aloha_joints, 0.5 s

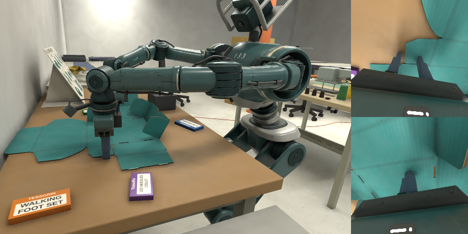R joints 100 11 -113 62 -63 71 -140, 567 -37 15, -1 17 -99, 6 -98 -17, 0. L joints 92 23 -97 51 -81 85 -156, 614 198 14, 0 -7 -100, -6 -100 7, 41. Torso joints 236. Base. Camera 619 817 319, -31 -90 -31, -95 31 4
[1.599, 0.405, -1.687, 0.889, -1.421, 1.480, -2.727, 0.37, 1.747, 0.197, -1.964, 1.073, -1.104, 1.235, -2.438, 0.00, 0.236, 0.000, 0.000, 0.000]

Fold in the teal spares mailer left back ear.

[1.594, 0.378, -1.682, 0.860, -1.414, 1.480, -2.728, 0.36, 1.717, 0.186, -1.974, 1.054, -1.109, 1.221, -2.449, 0.00, 0.235, 0.000, 0.000, 0.000]
